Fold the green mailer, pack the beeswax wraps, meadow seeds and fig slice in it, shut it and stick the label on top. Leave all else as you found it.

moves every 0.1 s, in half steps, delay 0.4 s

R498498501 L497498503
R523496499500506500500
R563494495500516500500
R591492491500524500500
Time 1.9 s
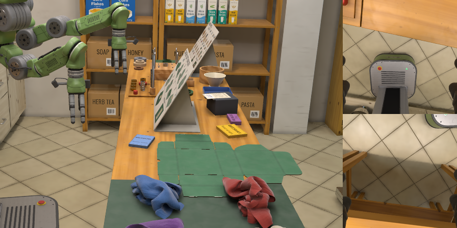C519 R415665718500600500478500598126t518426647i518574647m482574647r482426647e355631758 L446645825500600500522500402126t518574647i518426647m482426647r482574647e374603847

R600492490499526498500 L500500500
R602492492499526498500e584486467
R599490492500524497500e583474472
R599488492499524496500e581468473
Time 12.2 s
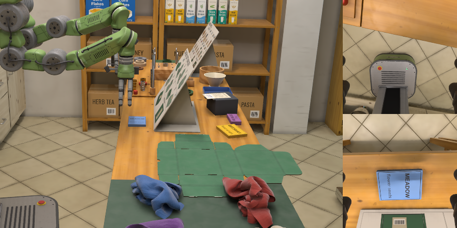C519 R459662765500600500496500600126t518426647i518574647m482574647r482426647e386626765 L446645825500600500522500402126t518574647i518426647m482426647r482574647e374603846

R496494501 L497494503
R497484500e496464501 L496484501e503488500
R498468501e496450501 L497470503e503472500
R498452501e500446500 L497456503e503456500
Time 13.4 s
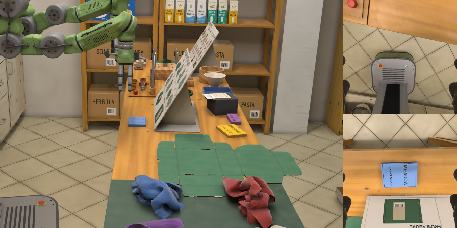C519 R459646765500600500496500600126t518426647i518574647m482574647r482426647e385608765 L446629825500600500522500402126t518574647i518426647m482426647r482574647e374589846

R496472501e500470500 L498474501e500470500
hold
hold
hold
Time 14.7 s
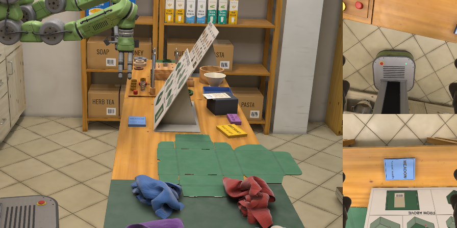C519 R459634765500600500496500600126t518426647i518574647m482574647r482426647e385595765 L446617825500600500522500402126t518574647i518426647m482426647r482574647e374575846

B500471506
B500467506
B500463507
B500459508
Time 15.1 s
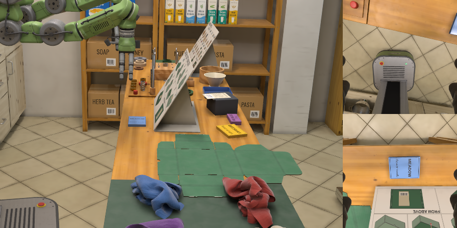C519 R460634760500600500495500600126t518426647i518574647m482574647r482426647e387595759 L447617821500600500523500403126t518574647i518426647m482426647r482574647e375575840

B500455509
B500452509
B500449509
B500446510
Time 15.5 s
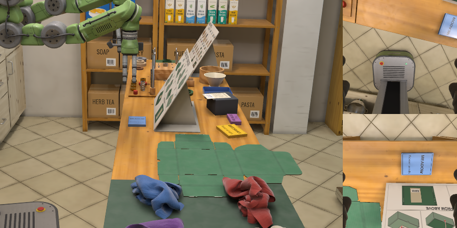C519 R465634748500600500493500600126t518426647i518574647m482574647r482426647e392595744 L450617808500600500525500403126t518574647i518426647m482426647r482574647e378575825

B500443511
B500441511
B501439511
B501437512
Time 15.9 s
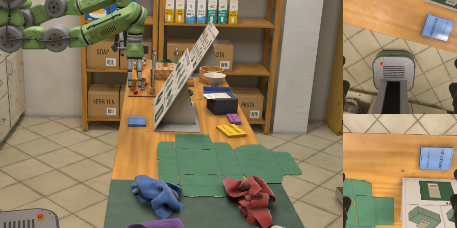C519 R470634734500600500491500600126t518426647i518574647m482574647r482426647e397595730 L454617794500600500527500404126t518574647i518426647m482426647r482574647e381575811

B500436512
B500436512
B500435512
B500434513
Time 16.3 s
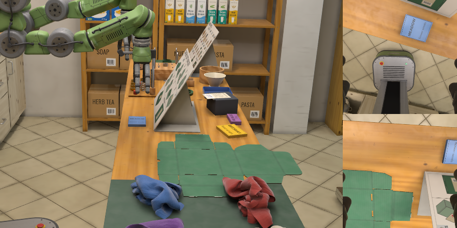C519 R478634715500600500488500599126t518426647i518574647m482574647r482426647e405595709 L460617774500600500530500405126t518574647i518426647m482426647r482574647e387575789

B500433513
B501434513
B501435512
B500435512
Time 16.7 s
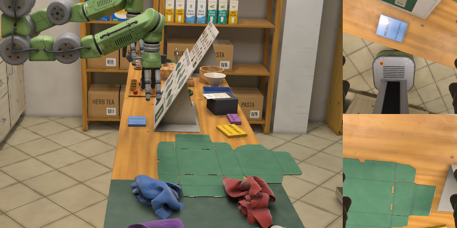C519 R489634692500600500484500599126t518426647i518574647m482574647r482426647e417595680 L469617750500600500534500406126t518574647i518426647m482426647r482574647e396575759

B500436512
B500438512
B501441511
B500442511
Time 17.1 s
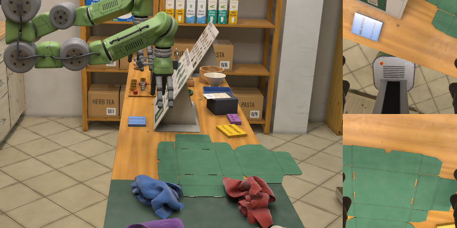C519 R498634674500600500480500598126t518426647i518574647m482574647r482426647e425595663 L476617732500600500537500407126t518574647i518426647m482426647r482574647e402575742

B500445510
B500448510
B501451509
B500453509
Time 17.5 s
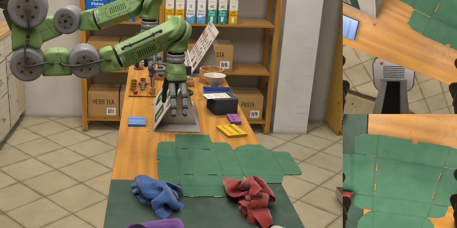C519 R509634655500600500477500597126t518426647i518574647m482574647r482426647e436595642 L485617712500600500540500408126t518574647i518426647m482426647r482574647e410575719

R497498503 B500457508
B500461507
B500465507
B500469506
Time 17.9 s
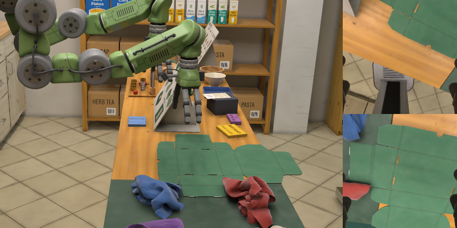C519 R518634639500600500474500597126t518426647i518574647m482574647r482426647e446595624 L493617695500600500543500410126t518574647i518426647m482426647r482574647e418575701

B500473505
B500477504
B500482504
B500486503
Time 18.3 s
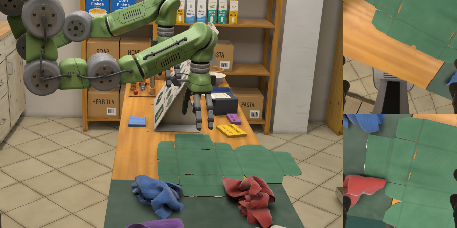C519 R526634627500600500472500596126t518426647i518574647m482574647r482426647e454595610 L499617683500600500545500411126t518574647i518426647m482426647r482574647e424575686

B500491502
B500495501
hold
hold
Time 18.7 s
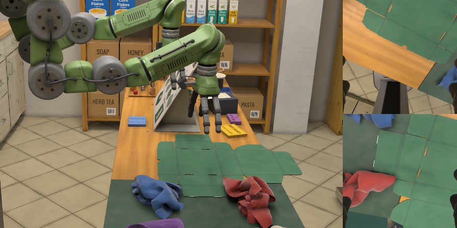C519 R531634621500600500471500596126t518426647i518574647m482574647r482426647e459595602 L503617676500600500546500411126t518574647i518426647m482426647r482574647e428575678

hold
hold
hold
hold
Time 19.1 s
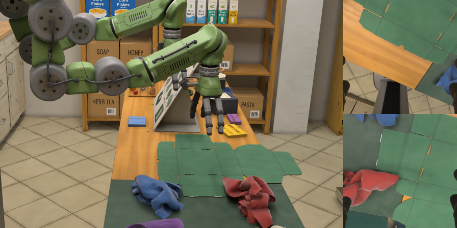C519 R532634619500600500470500596126t518426647i518574647m482574647r482426647e460595600 L504617674500600500546500411126t518574647i518426647m482426647r482574647e429575676

hold
hold
hold
hold
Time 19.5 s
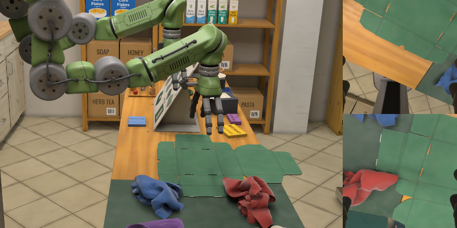C519 R532634619500600500470500596126t518426647i518574647m482574647r482426647e460595600 L504617674500600500546500411126t518574647i518426647m482426647r482574647e429575676

hold
hold
hold
hold
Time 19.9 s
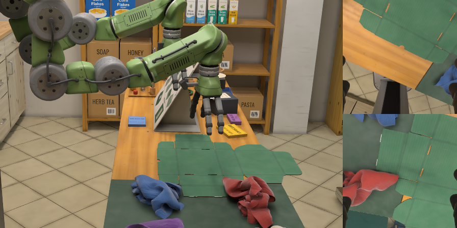C519 R532634619500600500470500596126t518426647i518574647m482574647r482426647e460595600 L504617674500600500546500411126t518574647i518426647m482426647r482574647e429575676

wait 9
R491506502500502500500t500504500i500497500m500496500r500504500 L496510511498484501500t500496500i500504500m500504500r500496500
R485512504503504500500t500510500i500491500m500490500r500509500 L497520518500466503500t500490500i500510500m500510500r500490500
R484516505503504500500t500511499i500489499m500489499r500511499e487510497 L498526523500458503500t500488500i500512500m500512500r500488500
R484516505503504500500t500509499i500490499m500490499r500511499e486504496 L498526523500460503500t500490500i500511500m500511500r500489500
R483518504503504500500t500507499i500489499m500490499r500511499e487510497 L495526522500460503500t500493500i500511500m500511500r500489500e506512508
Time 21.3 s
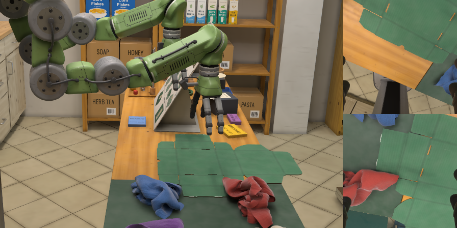C519 R532634619500600500471500596126t518426647i518573647m482574647r482427647e460595600 L504618674500600500547500412126t518574647i518426647m482426647r482574647e429576676

R483518504503504500500t500506500i500488500m500488500r500512500 L495526522500460503500t500495500i500511500m500511500r500489500
R483516504503504500500t500506500i500487500m500488500r500513500 L496526521498460504500t500495500i500511500m500511500r500489500
R484516505503504500500t500506500i500487497m500487498r500513496 L498526523498460504500t500494500i500511499m500511499r500489499
R485516504t500507500i500487492m500488493r500513491 L498524523498458501500t500493500i500511494m500511494r500489494
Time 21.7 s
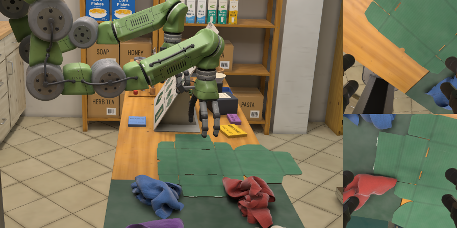C519 R529637620500600502473498596107t518438647i518562647m482562647r482439646e458597600 L504623678498600499568501427107t518561647i518439647m482439647r482561647e430579678

R485518504503504500500t500508500i500487487m500487488r500513486 L496526521498458501500t500492500i500512489m500512489r500488489
R483516504503504500500t500509499i500488488m500488487r500512489 L496526521500460503500t500491498i500513485m500513485r500487485
R483516504503504500500t500510494i500489492m500489491r500511493 L498526523500460503500t500491494i500511489m500511489r500489489
R483516504503504500500t500510490i500490496m500490495r500510497 L496526521500460503500t500491491i500510495m500510495r500490495
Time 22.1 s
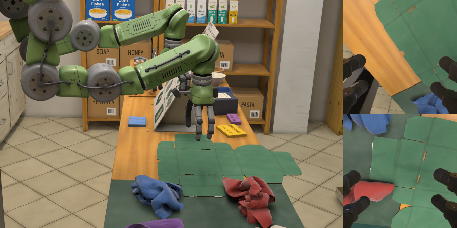C519 R526641621500600504476496597084t518446647i518546646m482547646r482455645e455600599 L504628682495600497586503450086t518554647i518452647m482452647r482548647e431582680

R484518503503504500500t500510487i500491499m500491499r500510499 L496526521500460503500t500491488i500510499m500510499r500490499
R485518504503504500500t500511490i500495500m500495500r500505500 L496524521500460503500t500489490i500511500m500511500r500489500
R485516504503504500500t500509494i500495500m500495500r500505500 L498526523500460503500t500490493i500505500m500505500r500495500
R483518504501504502500t500508498i500495500m500495500r500504500 L496526524500460503500t500491497i500505500m500505500r500495500
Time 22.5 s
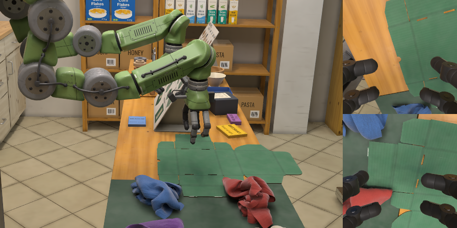C519 R523645622500600506478494597056t518457645i518530632m482530632r482471632e452603598 L504634687494600495597505478057t518543644i518469632m482469632r482531632e432588683

R484516503503504500500t500506499m500495500 L495526522498460504500t500492499
R484516505503504500500t500506500 L496524521498460501500
R483518504503504500500t500506500 L498524523498458501500t500495500
R485516504503504500500t500505500 L496526521500458503500t500496500
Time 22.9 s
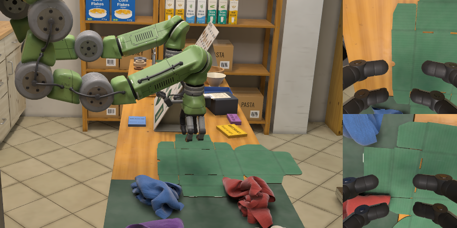C519 R520650623499600508482492598032t518472631i518520631m482521631r482480631e448607598 L504641692493599493599508511032t518528631i518480631m482480631r482520631e433593686

R484518503503504500500t500501499i500498499m500498499r500502499 L496526521500460503500t500499500i500502499m500502499r500498499
R484518503503504500500t500502498i500494497m500494497r500506497 L496526521500460503500t500497498i500506497m500506497r500494497
R484518505503504500500t500501500i500501500m500501500r500499500 L496526521500460503500t500498500i500499500m500499500r500501500
R485516504503504500500i500502501m500502501r500498501 L498526523500460503500i500498501m500498501r500502501
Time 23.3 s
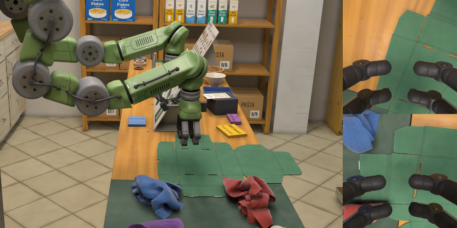C519 R518653624499600510484490598022t518479631i518517631m482517631r482483631e446610597 L504645696494599490593510536022t518521631i518483631m482483631r482517631e433597688

R484516503503504500500t500501501 L498526523498460504500t500500501
R483518504503504500500 L496524521500460503500
R485516504503504500500 L496524521498460501500
R485516504503504500500 L496526521498460501500
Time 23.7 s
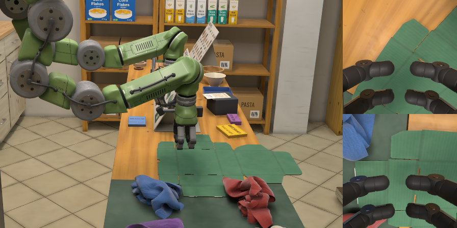C519 R515657624499599512487488599016t518482630i518514629m482514629r482486629e443613596 L504651700494599488578512561015t518517630i518486629m482486629r482514629e433601691

R484516503503504500500 L496526521500458503500
R483518504503504500500 L496526521500458503500
R483518504503504500500 L498524523500460503500
R485518504503504500500 L498526520500460503500
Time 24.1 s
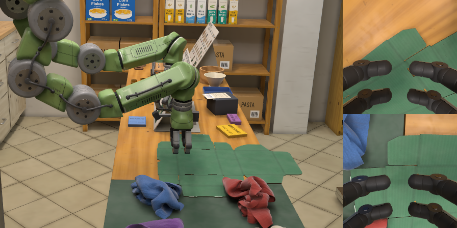C519 R512661625499599514491486599018t518483631i518517630m482517631r482483630e440616595 L504658705496599485553515583018t518517631i518483631m482483631r482517631e432606694

R485518504503504500500 L496526521500460503500
R484516503503504500500 L496526521500460503500
R484514503 L497522518498462501500
R490510500500502500500 L496514511498476501500
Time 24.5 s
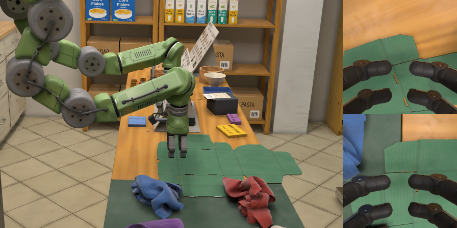C519 R509665626499599515493485599018t518483631i518517630m482517631r482483630e437618595 L504663709498599484529516594018t518517631i518483631m482483631r482517631e432608696

L497504505500490500500
hold
hold
hold
